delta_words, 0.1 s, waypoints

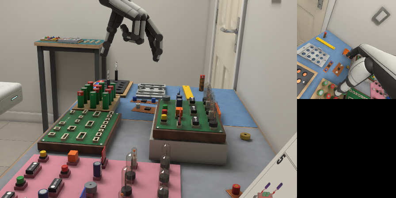R -52 162 963, 0 100 0, 100 0 -9, 136, tips 21 -16 175, 34 148 177, 9 149 178, -14 57 94, -30 55 85. Base. Camera 338, 1 31 95, 100 -4 0

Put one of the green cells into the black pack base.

R left 5 up 5 near 5 cw 4 close 2t500506501i500491501m500494500r500500500l501500500 B500500500
